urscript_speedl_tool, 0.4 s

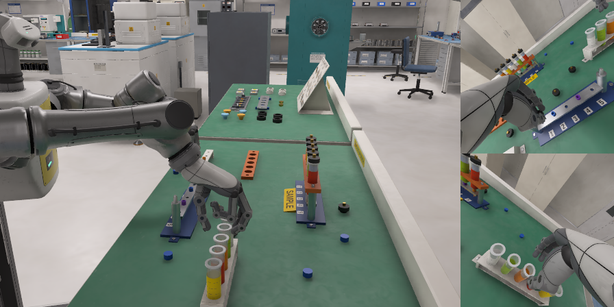R -19 416 761, 0 100 0, 99 0 -14, 41, tips 14 22 134, 26 79 135, 6 79 135, -11 44 71. L -138 420 1164, -1 100 1, -99 -1 14, 3, tips 17 -40 134, 26 -59 136, 7 -59 135, -11 -47 60. Base. Camera 567, 0 33 94, 100 0 0

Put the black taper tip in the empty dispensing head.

speedl(in_tool([-0.001, 0.000, 0.000, 0.00, 0.00, 0.00]), a=5) # right
rq_move(154) # right
set_thumb([0.000, 0.000, 0.000]) # right
set_index([0.000, 0.000, 0.000]) # right
set_middle([0.000, 0.000, 0.000]) # right
set_ring([0.000, 0.000, 0.000]) # right
speedl(in_tool([0.110, -0.043, 0.090, 0.00, 0.00, 0.00]), a=5) # left
rq_move(255) # left
set_thumb([0.000, 0.000, 0.000]) # left
set_index([0.000, 0.000, 0.000]) # left
set_middle([0.000, 0.000, 0.000]) # left
set_ring([0.000, 0.000, 0.000]) # left
set_base([0.000, 0.000, 0.000])
